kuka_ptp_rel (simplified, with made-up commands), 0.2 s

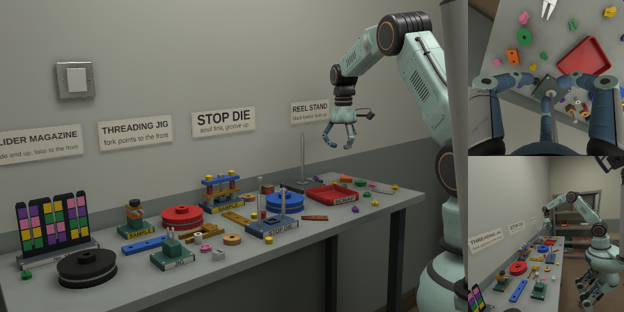R joints 34 26 79 6 68 -121, 453 -303 147, 0 1 -100, 9 100 1, 39, tips 0 -29 136, 23 13 131, -23 13 131. Torso joints 259. Base. Camera -243 922 414, 70 -69 -20, -71 -70 -4

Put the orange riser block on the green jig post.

PTP_REL {A1 0.97, A2 4.50, A3 -4.02, A4 -0.16, A5 -0.53, A6 -0.19}
GRIP(47.4)
SET_thumb({thumb_x 0.0, thumb_y -6.5, thumb_z -4.6})
SET_index({index_x 13.0, index_y 7.4, index_z 7.3})
SET_middle({middle_x -13.0, middle_y 7.4, middle_z 7.3})
